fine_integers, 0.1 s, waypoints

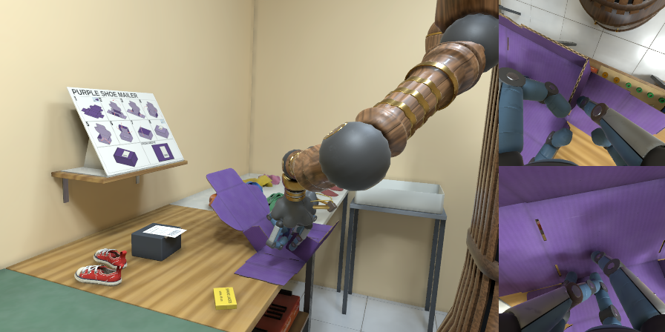R 546 -75 30, 22 13 -97, 82 52 25, 0, tips 0 29 160, 32 5 189, -1 37 190, -31 4 190. L 486 131 59, 9 -33 -94, -89 39 -23, 16, tips 0 1 180, 34 0 132, 0 -34 132, -34 0 132. Base. Camera 205 1184 471, 37 -91 -16, -92 -38 3
54567,-7481,3035,14453,26242,3335,0,0,2872,15969,3172,532,18926,-98,3655,18997,-3096,395,18997,48613,13059,5918,16028,-25360,5107,1576,0,117,17962,3421,12,13209,17,-3419,13221,-3397,32,13190,0,0,0

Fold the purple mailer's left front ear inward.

54320,-7370,1740,14500,26321,3150,0,0,2982,15893,4471,-304,19178,-98,3443,18979,-2695,-7,18894,48934,18208,5389,16036,-25323,4843,1458,0,61,17906,3428,12,13200,25,-3476,13218,-3407,30,13216,10,33,3
